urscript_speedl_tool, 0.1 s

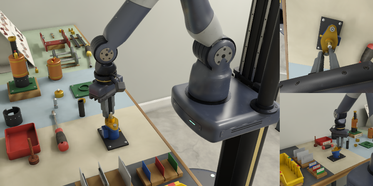R -103 575 817, 1 100 0, -61 1 -79, 16. Base. Camera 1519, 0 52 85, 100 0 0

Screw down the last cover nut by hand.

speedl(in_tool([0.002, 0.003, -0.002, 0.02, -0.02, -0.07]), a=5)
rq_move(218)
set_base([0.000, 0.000, 0.00])
